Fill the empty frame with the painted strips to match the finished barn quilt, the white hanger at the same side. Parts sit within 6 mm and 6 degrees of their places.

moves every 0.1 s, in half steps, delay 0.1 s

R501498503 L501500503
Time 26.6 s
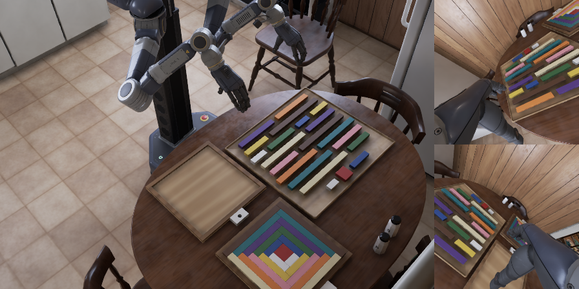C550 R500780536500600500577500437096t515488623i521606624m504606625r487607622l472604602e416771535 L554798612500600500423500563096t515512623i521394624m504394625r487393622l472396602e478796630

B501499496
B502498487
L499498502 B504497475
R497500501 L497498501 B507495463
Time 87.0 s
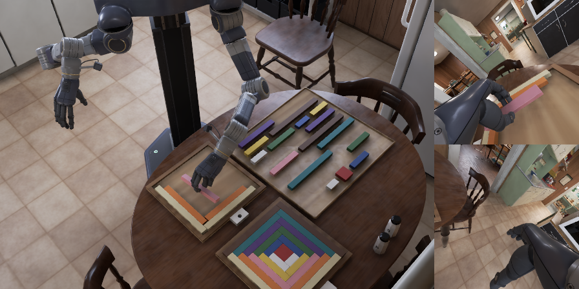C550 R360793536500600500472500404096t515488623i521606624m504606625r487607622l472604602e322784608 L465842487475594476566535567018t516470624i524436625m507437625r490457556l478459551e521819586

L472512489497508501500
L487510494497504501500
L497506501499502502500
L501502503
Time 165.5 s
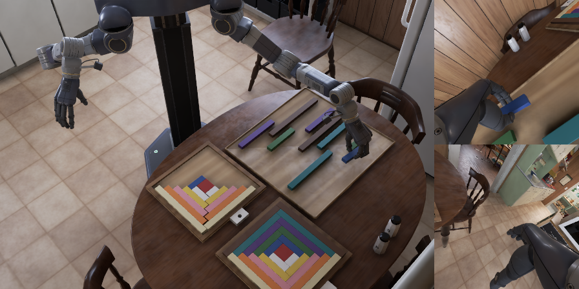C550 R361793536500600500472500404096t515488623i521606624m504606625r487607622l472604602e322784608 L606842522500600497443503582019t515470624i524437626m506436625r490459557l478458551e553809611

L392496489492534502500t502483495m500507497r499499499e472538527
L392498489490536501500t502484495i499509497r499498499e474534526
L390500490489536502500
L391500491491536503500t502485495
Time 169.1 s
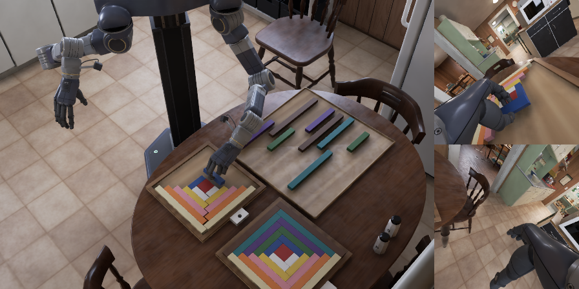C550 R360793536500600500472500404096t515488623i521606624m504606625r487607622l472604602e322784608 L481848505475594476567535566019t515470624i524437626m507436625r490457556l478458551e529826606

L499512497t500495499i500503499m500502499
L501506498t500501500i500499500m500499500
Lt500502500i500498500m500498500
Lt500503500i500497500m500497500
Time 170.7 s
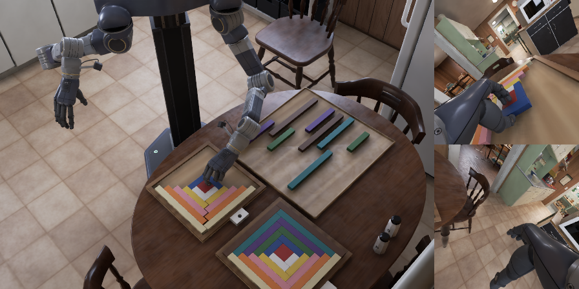C550 R360793536500600500472500404096t515488623i521606624m504606625r487607622l472604602e322784608 L478851502475594476567535566029t515475624i524431626m507432625r490460564l479461559e529825603

L507476507r500500501
L511466505500498500500r500500501
L533462512503490499500e519494508
L559464520504482501500
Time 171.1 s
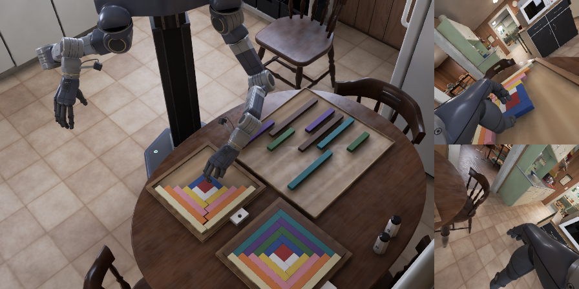C550 R360793536500600500472500404096t515488623i521606624m504606625r487607622l472604602e322784608 L481845503475594476566535567032t515477624i524430626m507430625r490460566l479461559e531824604

L582476528507476500500
L594490531507472500500
L599496532507468500500
L599498532507468500500
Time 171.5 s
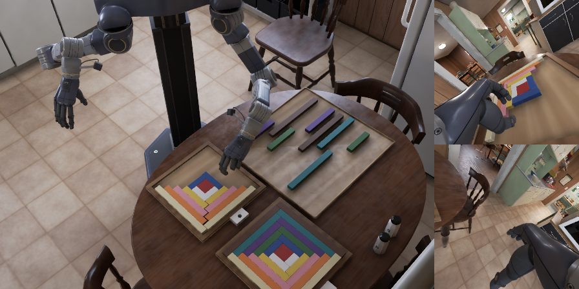C550 R360793536500600500472500404096t515488623i521606624m504606625r487607622l472604602e322784608 L499841509480595476551531580032t515477624i524430626m507430625r490460566l479461559e532827614

L599498532510470499500e506504535
L600500530510470499500e509500530
L600498530508470498500e506500528
L599498532508470498500e503500524
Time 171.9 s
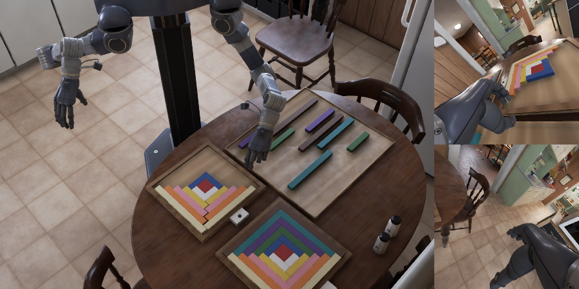C550 R360793536500600500472500404096t515488623i521606624m504606625r487607622l472604602e322784608 L521841515485596478531526592032t515477624i524430626m507430625r490460566l479461559e532828621

L599498532507470500500e507500519
L599500532507470500500e509498515
L602500531508470498500e513494513
L600498530508470498500e515490510
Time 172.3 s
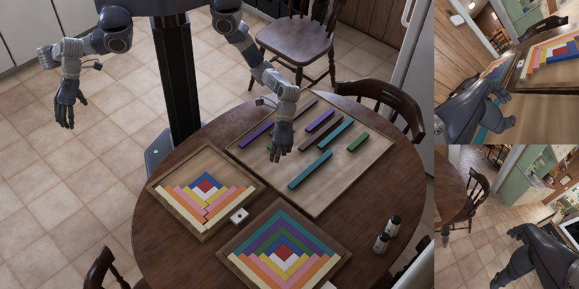C550 R360793536500600500472500404096t515488623i521606624m504606625r487607622l472604602e322784608 L543841522490598481509520598032t515477624i524430626m507430625r490460566l479461559e534828625

L600498530508468498500e519490508
L599498532507468500500e520488506
L599498532507470500500e521486504
L597500530508470498500e525482502
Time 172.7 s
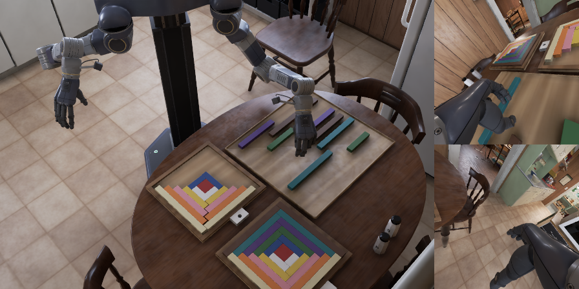C550 R361793536500600500472500404096t515488623i521606624m504606625r487607622l472604602e322784608 L565841529494599485485514598032t515477624i524430626m507430625r490460566l479461559e538825627

L600498530508470498500
L600498530507470500500
L599498532507470500500
L597498530508468498500
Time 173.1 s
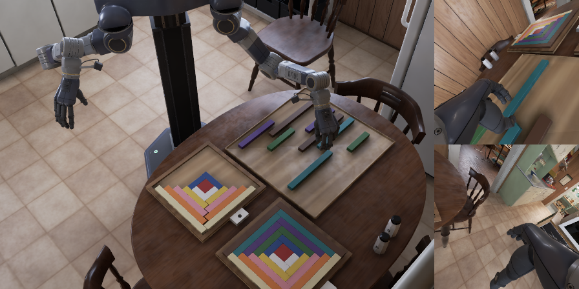C550 R361793536500600500472500404096t515488623i521606624m504606625r487607622l472604602e322784608 L587841536497599490464508593032t515477624i524430626m507430625r490460566l479461559e544821626

L597498530508468498500
L597500530508470498500e533468493
L589500528507472497500e533466493
L580502524506476499500
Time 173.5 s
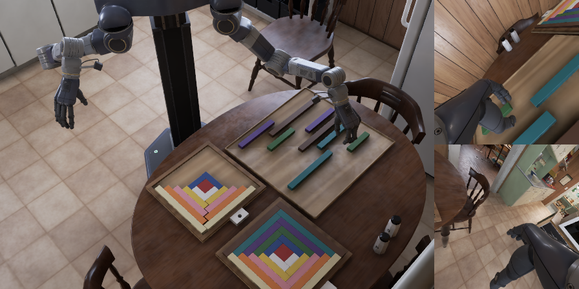C550 R361793536500600500472500404096t515488623i521606624m504606625r487607622l472604602e322784608 L609841542499600496443503582032t515477624i524430626m507430625r490460566l479461559e551814625

L563506520504480498500
L548508515504484498500
L528510509
L514510504501496498500
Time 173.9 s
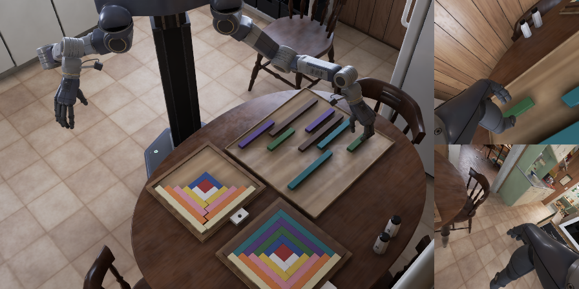C550 R361793536500600500472500404096t515488623i521606624m504606625r487607622l472604602e322784608 L622843546500600499432501574032t515477624i524430626m507430625r490460566l479461559e554810622

L505508503
hold
hold
hold
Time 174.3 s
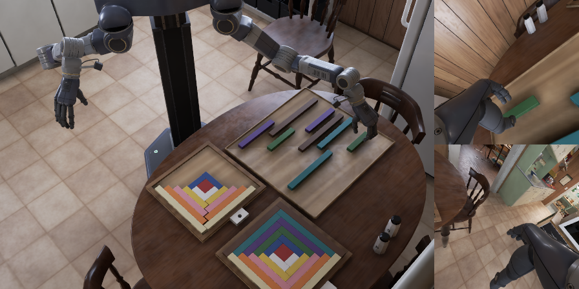C550 R361793536500600500472500404096t515488623i521606624m504606625r487607622l472604602e322784608 L623844546501600500432501573032t515477624i524430626m507430625r490460566l479461559e554810622

hold
hold
L496498502
hold
L497498501
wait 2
L499514502499500502500
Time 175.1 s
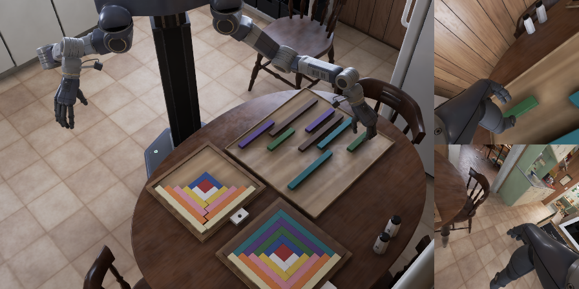C550 R361793536500600500472500404096t515488623i521606624m504606625r487607622l472604602e322784608 L623844546501600500432501573032t515477624i524430626m507430625r490460566l479461559e554810622

L499530504
L498534503
L499526502t500495500i500506500m500504500
L499516502t500494500i500507500m500505500
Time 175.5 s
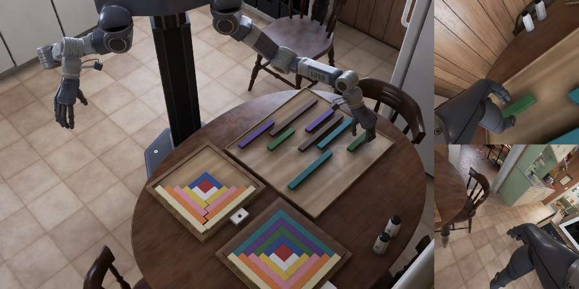C550 R361793536500600500472500404096t515488623i521606624m504606625r487607622l472604602e322784608 L622850547500600499432500573032t515477624i524430626m507430625r490460566l479461559e553812622

L499510502i500507499m500505500
Lt500495500i500504499m500505500
Lt501497499m500501499
Lt501489497i499506498m499503498r500500498l500500498
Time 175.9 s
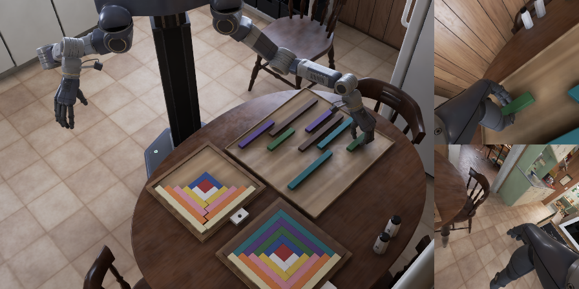C550 R361793536500600500472500404096t515488623i521606624m504606625r487607622l472604602e322784608 L622852547500600499432501573021t515472625i524436625m507436625r490460566l479461559e552813622

Lt502482494i498509497m499506497r500500497l501500497
Lt502481494i498510497m499508497r500500497
L499488502i498511497r500500497l501499497
L497476501m500508497r500500497
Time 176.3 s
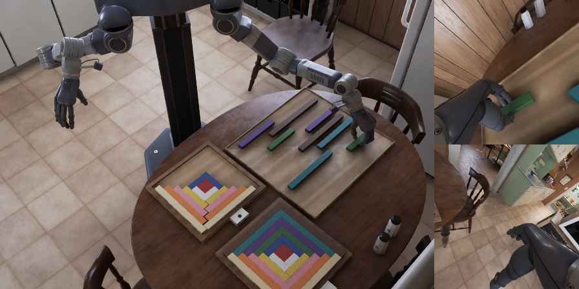C550 R361793536500600500472500404096t515488623i521606624m504606625r487607622l472604602e322784608 L622852547500600499432500573019t514470624i524437625m506436624r490460563l479461557e552812622

L489460498r500500497l500500498
L474450495r500500497l500500498
L444456490498498499500e488516514
L413472483495500497500r500499497l500499498e472534517
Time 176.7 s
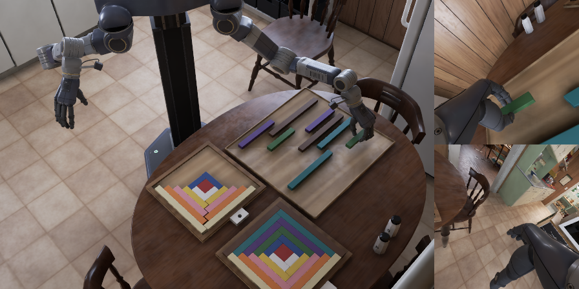C550 R361793536500600500472500404096t515488623i521606624m504606625r487607622l472604602e322784608 L618843546500600499431501573019t514470624i523437625m506436624r490460559l479460554e552813623

L398486481496500495500e460542514
L396494480496500495500e454540508
L394498478495500497500r500499499l500499499e452538504
L394500478495500497500e453536503
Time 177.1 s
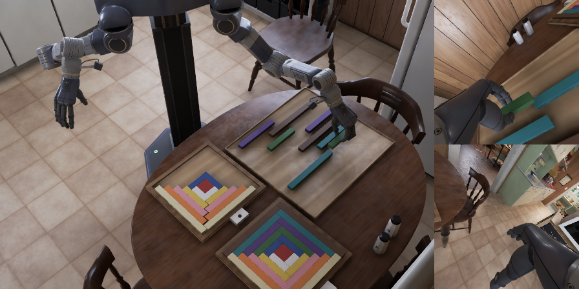C550 R361793536500600500472500404096t515488623i521606624m504606625r487607622l472604602e322784608 L597841541504600495431506572019t514470624i523437625m506436624r490459557l478459552e542823626

L394500478495500497500
L397500478495502497500r499499499
L397500478497500498500
L396500480496500495500
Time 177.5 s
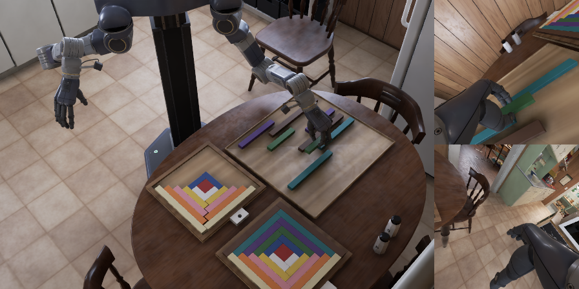C550 R361793536500600500472500404096t515488623i521606624m504606625r487607622l472604602e322784608 L574841535507599491432511572019t514470624i523437625m506436624r490458556l478459551e531829625

L396498480496500495500e464516496
L396498480495500497500e471512493
L396500480495500497500e473510490
L396500480495502497500
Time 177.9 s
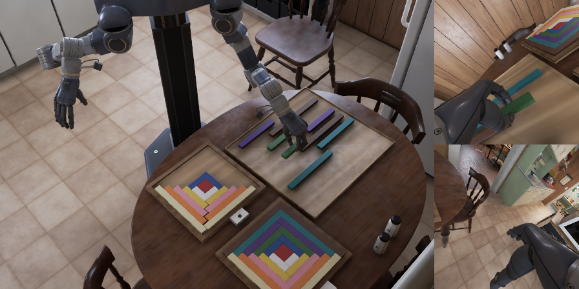C550 R360793536500600500472500404096t515488623i521606624m504606625r487607622l472604602e322784608 L551841530511599488432516571019t514470624i523437625m506436624r490458556l478458551e523833624

L399500479495502497500
L399500479496500495500
L396500480496500495500
L397500478495500497500e503492456
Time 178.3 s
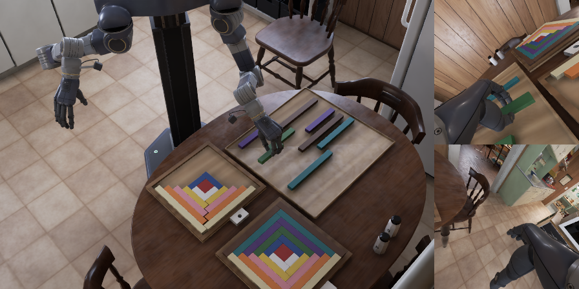C550 R360793536500600500472500404096t515488623i521606624m504606625r487607622l472604602e322784608 L528841525515598484433521571019t514470624i523437625m506436624r490458556l478458551e520833619

L397500478495500497500e506488447
L398498481495500497500e499484440
L398498481495500497500e489482433
L399500479495500497500e481480427
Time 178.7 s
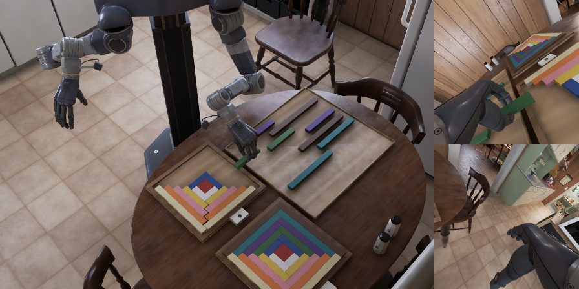C550 R360793536500600500472500404096t515488623i521606624m504606625r487607622l472604602e322784608 L506840520518597481433526570019t514470624i523437625m506436624r490458556l478458551e519830606

L397500478497502498500e472478426
L396498480495502497500e462474427
L396498480495500497500
L398500481495500497500
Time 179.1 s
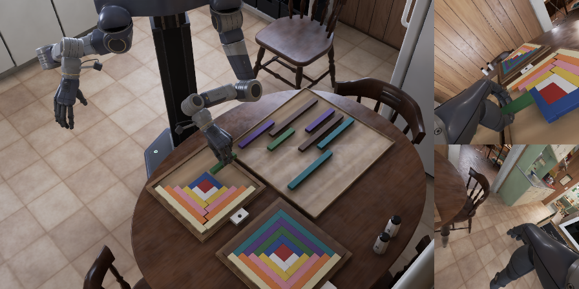C550 R360793536500600500472500404096t515488623i521606624m504606625r487607622l472604602e322784608 L483840515521595477435531569019t514470624i523437625m506436624r490458556l478458551e511825590

L406502483495502497500
L417502484497502498500
L434506488497500498500
L451510491
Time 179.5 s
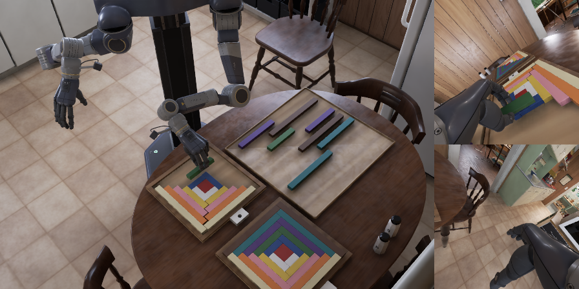C550 R360793536500600500472500404096t515488623i521606624m504606625r487607622l472604602e322784608 L463841510523594475436535568019t514470624i523437625m506436624r490458556l478458551e498820581

L472512496
L487512498
Lm500507498r500499500
hold
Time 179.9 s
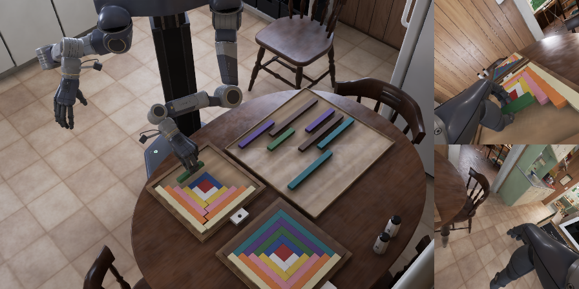C550 R360793536500600500472500404096t515488623i521606624m504606625r487607622l472604602e322784608 L457844509524594474436535568019t514470624i523437625m506436624r490458556l478458551e495819580

hold
hold
L501500503498500499500
L503500502
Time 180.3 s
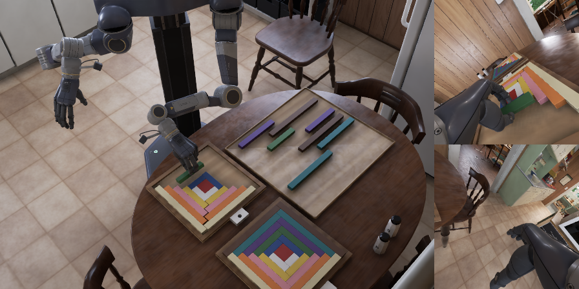C550 R360793536500600500472500404096t515488623i521606624m504606625r487607622l472604602e322784608 L457844509524594474436535568019t514470624i523437625m507436625r490457556l478458551e495819580

hold
L503498502
hold
hold
L503514502501498503500
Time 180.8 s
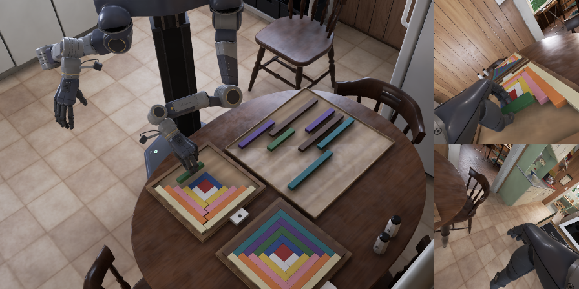C550 R360793536500600500472500404096t515488623i521606624m504606625r487607622l472604602e322784608 L458844509524593473436536568019t514470624i523437625m507436625r490457556l478458551e495819580

L504528501501496503500
L504528498e500500500
L503518495t501486496i499508498m499505498
L502510497t500495499i500503499m500502499
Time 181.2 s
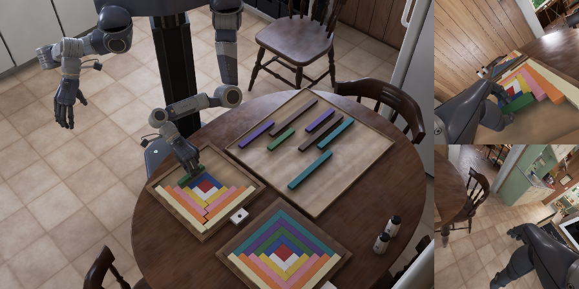C550 R360793536500600500472500404096t515488623i521606624m504606625r487607622l472604602e322784608 L458849508524594474434535567019t514470624i523437625m506436625r490457556l478458551e495820580

L501506498t500501500i500499500m500499500
Lt500502500i500498500m500498500
Lt500503500i500497500m500497500
Li500497500
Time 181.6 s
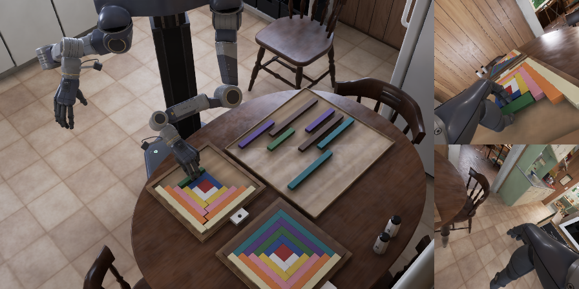C550 R360793536500600500472500404096t515488623i521606624m504606625r487607622l472604602e322784608 L458851508524594474434535567023t514473624i524435626m506434625r490457556l478458551e495820580

hold
Lt501501500i500498500r500501502l500501501
Lm500499500r500503504l501503503
L502500501r500502506l501502505
